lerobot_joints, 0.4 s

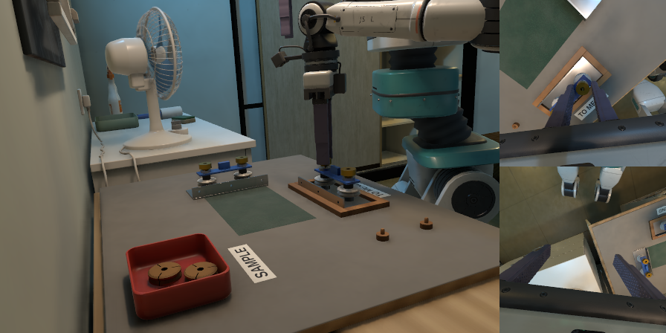R joints 131 10 -94 85 -50 97 -104, 372 8 353, 0 0 -100, 0 100 0, 128. L joints -36 78 37 133 84 -98 -154, 286 392 87, 0 0 -100, -16 -99 0, 35. Torso joints 316. Base. Camera 295 1189 273, 17 -95 -24, -98 -16 -8
{"right_j1.pos": 131.0, "right_j2.pos": 10.1, "right_j3.pos": -93.9, "right_j4.pos": 84.5, "right_j5.pos": -50.1, "right_j6.pos": 97.0, "right_j7.pos": -104.4, "right_grip.pos": 100, "left_j1.pos": -35.6, "left_j2.pos": 78.2, "left_j3.pos": 37.3, "left_j4.pos": 132.8, "left_j5.pos": 83.7, "left_j6.pos": -97.6, "left_j7.pos": -153.8, "left_grip.pos": 27, "t1.pos": 316.1, "forward.pos": 0.0, "left.pos": 0.0, "turn_left.pos": 0.0}

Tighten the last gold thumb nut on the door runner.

{"right_j1.pos": 131.0, "right_j2.pos": 10.0, "right_j3.pos": -93.9, "right_j4.pos": 84.5, "right_j5.pos": -50.0, "right_j6.pos": 97.0, "right_j7.pos": -104.4, "right_grip.pos": 100, "left_j1.pos": -36.0, "left_j2.pos": 78.1, "left_j3.pos": 37.8, "left_j4.pos": 132.7, "left_j5.pos": 83.9, "left_j6.pos": -97.5, "left_j7.pos": -113.2, "left_grip.pos": 27, "t1.pos": 316.0, "forward.pos": -0.1, "left.pos": 0.0, "turn_left.pos": 0.0}
